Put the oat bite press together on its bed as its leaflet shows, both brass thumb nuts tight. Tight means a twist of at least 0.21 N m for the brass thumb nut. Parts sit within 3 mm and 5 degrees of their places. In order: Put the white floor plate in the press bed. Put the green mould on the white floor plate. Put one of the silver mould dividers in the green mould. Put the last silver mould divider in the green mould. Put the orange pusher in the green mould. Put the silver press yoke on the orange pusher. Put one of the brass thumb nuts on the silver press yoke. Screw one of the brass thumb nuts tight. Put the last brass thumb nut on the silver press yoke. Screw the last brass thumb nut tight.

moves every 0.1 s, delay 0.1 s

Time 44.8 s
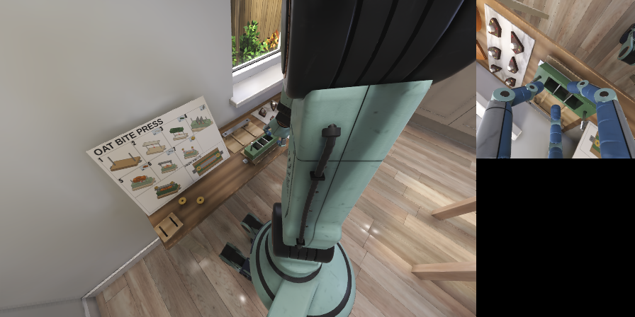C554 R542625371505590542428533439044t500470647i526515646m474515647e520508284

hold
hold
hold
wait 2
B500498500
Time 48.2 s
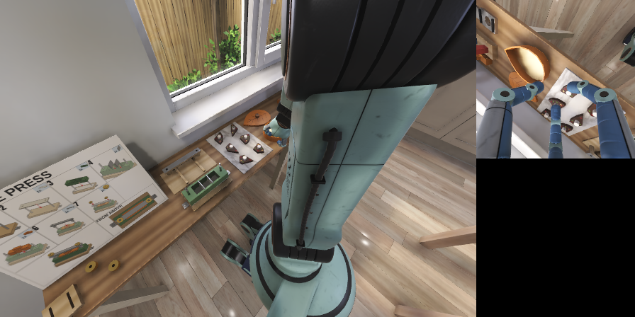C554 R543625371505590543428533439044t500470647i526515646m474515647e520508284

B491462500
B492462499
B492461499
B492462500
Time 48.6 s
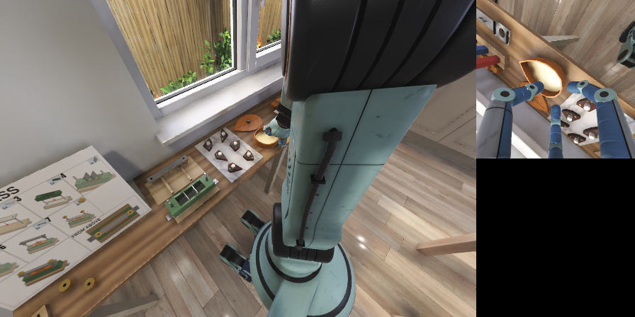C554 R543625371505590543428533439044t500470647i526515646m474515647e520508284

B492464500
B492466500
B492467500
B492468500
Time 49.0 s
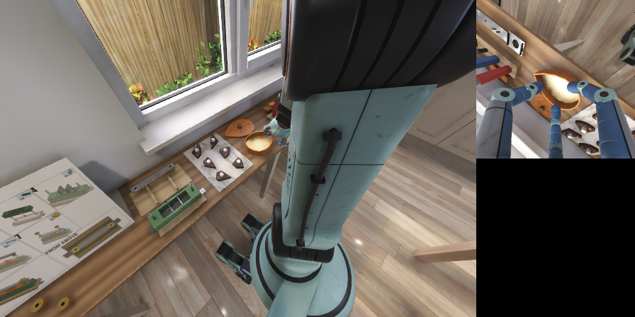C554 R543625371505590543428533439044t500470647i526515646m474515647e520508284

B493468500
B494470500
B494472500
B494474499
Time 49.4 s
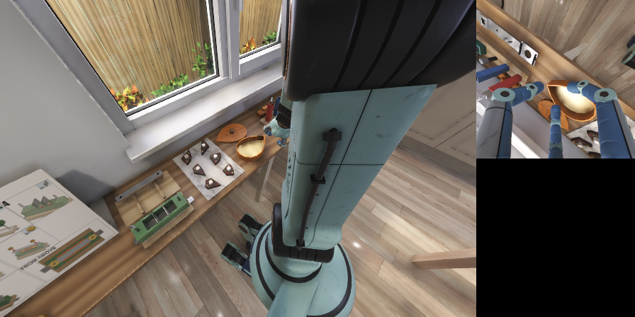C554 R543625371505590543428533439044t500470647i526515646m474515647e520508284

B494476499
B495478500
B495480500
B496482500
